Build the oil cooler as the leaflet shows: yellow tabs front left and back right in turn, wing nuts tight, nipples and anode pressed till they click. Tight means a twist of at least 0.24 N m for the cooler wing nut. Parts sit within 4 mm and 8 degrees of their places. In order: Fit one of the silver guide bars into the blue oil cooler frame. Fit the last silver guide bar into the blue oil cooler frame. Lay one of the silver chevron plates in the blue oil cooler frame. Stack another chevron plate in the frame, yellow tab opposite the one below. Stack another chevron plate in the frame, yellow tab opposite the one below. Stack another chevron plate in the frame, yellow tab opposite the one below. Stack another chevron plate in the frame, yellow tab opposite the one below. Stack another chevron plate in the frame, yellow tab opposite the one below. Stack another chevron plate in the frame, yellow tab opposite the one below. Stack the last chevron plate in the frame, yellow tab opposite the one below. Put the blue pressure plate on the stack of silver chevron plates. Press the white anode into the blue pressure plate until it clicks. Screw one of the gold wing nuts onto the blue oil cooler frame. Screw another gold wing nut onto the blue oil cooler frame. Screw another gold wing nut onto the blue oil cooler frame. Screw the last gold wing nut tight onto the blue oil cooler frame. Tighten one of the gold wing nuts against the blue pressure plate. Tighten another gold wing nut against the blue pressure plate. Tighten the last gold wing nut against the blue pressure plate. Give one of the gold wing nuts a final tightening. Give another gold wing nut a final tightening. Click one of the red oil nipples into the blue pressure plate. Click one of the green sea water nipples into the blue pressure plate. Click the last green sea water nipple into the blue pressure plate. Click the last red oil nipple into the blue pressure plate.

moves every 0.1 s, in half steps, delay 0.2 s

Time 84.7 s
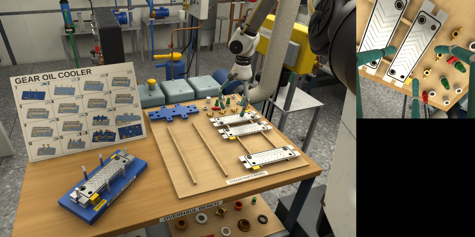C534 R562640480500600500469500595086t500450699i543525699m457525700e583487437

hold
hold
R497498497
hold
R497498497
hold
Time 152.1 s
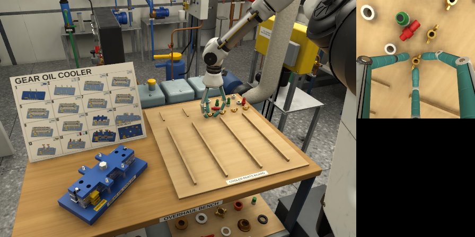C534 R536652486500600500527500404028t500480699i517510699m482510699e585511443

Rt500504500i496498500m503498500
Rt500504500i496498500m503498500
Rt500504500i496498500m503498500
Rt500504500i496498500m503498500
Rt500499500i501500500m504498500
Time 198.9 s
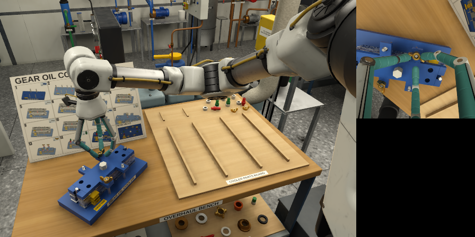C534 R440633402501600499576500565023t500483700i517509700m485509699e529579417

hold
Ri498501499
hold
hold
Ri497501500
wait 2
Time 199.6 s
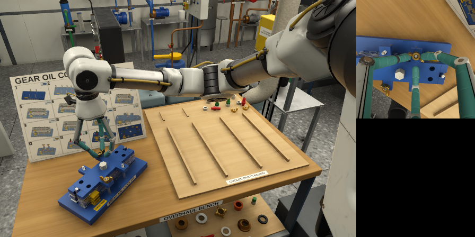C534 R440633402501600500583499556023t500482699i516509699m485509699e528579416

R504482502501478502500
R504470502501450502500t500499501
R501468502500414500500
R500478500500386500500t500501500i500499500
R499488498500370500500i501499500e498458528
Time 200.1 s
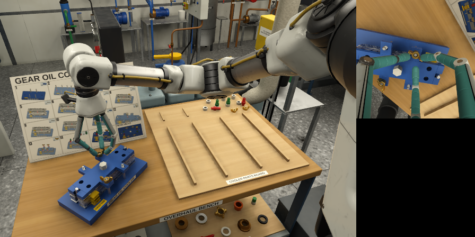C534 R440630402500600500571499570023t500481700i514510699m485509699e529578417

R499494498500364500500e501458528
R499496498500364500500i501500500
R499496498499364498500
R499498498499364498500
R497496500500364500500
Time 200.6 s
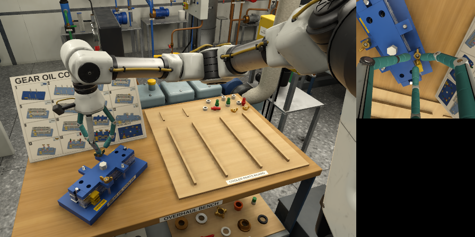C534 R440628402500600501489499599023t500482700i515509699m485509699e528569423

R499498498498364501500
R499496498500364500500
R499496498500364500500
R496496498500362500500
R496498498500362500500
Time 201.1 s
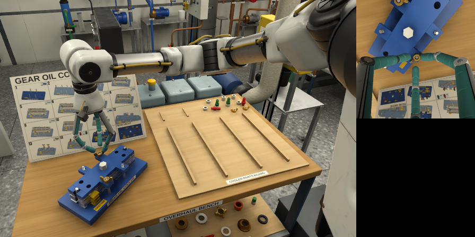C534 R439628403500600501405499530023t500482700i515509699m485509699e528564426

R497498500500364500500
R499498498500364500500
R499496498500364500500e495476510
R499496498500362500500
R497496500500362500500
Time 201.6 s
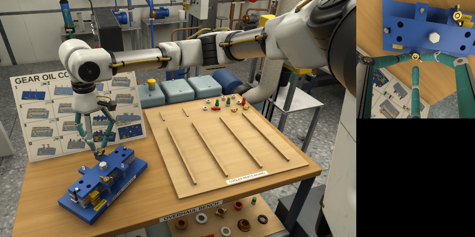C534 R438628403499600500428500431023t500482700i515509699m485509699e527559428

R499496498500364500500
R499496498500364500500
R497496497500364500500
R497498497500362500500
R496498498500362500500
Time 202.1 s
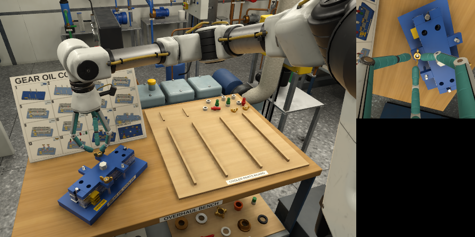C534 R437628403500600499525499403023t500482700i515509699m485509699e526555429

R497498500500368500500
R499500498500392500500e497486503
R502506496500420500500
R502514496500456503500
R503526497500488500500
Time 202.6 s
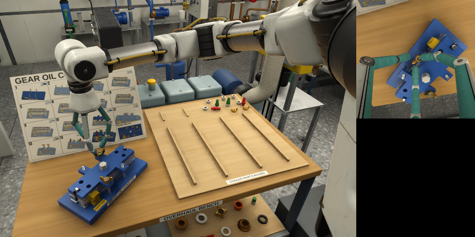C534 R436629403501600499594499465023t500482700i515509699m485509699e524553429

R504522502500542500500
R504510505500590500500
R505500506501622502500
R510498505501632502500
R511498504500634500500
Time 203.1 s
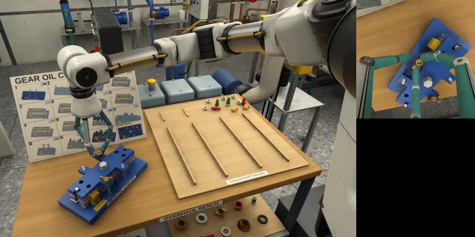C534 R436633404501600499585499447024t500482700i516508699m484510700e524554429

R511498501500634500500e513508502
R511498498500634500500i499503501m501498500
R513498497500634500500
R512498495500634500500
R510498494500634500500i499504500m501498500
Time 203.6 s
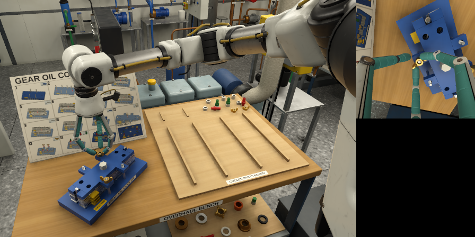C534 R438633405499600499498499400023t500482700i516507699m484510700e527556429

R508498491500636500500
R508498488500636500500
R506498489500636500500i500504500m501499499
R505498488500634500500e501518492
R502496487500634500500m501499499e498518491
